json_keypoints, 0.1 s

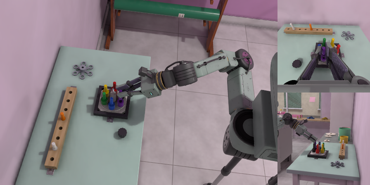R 666 -107 112, 83 9 -56, 11 -99 0, 11. Base. Camera 558 535 1054, 4 -57 -82, -98 -17 7
{"arm": {"points": [567.3, -117.6, 179.5, 664.7, -92.0, 112.4, 667.9, -122.5, 112.5]}, "base": [0.0, 0.0, 0.000]}

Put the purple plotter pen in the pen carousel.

{"arm": {"points": [567.4, -117.6, 177.3, 665.0, -93.5, 110.3, 667.9, -121.1, 110.4]}, "base": [-0.1, -0.1, 0.000]}
